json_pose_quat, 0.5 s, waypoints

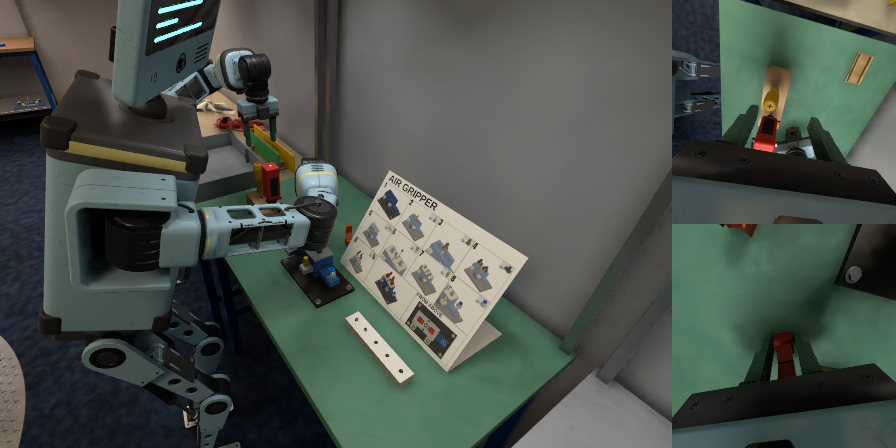R 462 96 868, -1 0 -100, -78 -62 1, 31. L 346 259 1116, 0 0 -100, 98 21 0, 69. Base. Camera 165 -822 1578, 31 75 -58, 93 -36 3
{"right": {"position": [0.462, 0.096, 0.868], "rotation": [0.002, 0.901, -0.433, -0.004], "gripper": 0.031}, "left": {"position": [0.346, 0.259, 1.116], "rotation": [0.000, -0.628, -0.778, 0.002], "gripper": 0.069}, "base": [0.000, 0.000, 0.000]}

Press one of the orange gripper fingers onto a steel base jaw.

{"right": {"position": [0.462, 0.095, 0.881], "rotation": [0.003, 0.903, -0.429, -0.004], "gripper": 0.000}, "left": {"rotation": [0.001, -0.628, -0.779, 0.001]}}
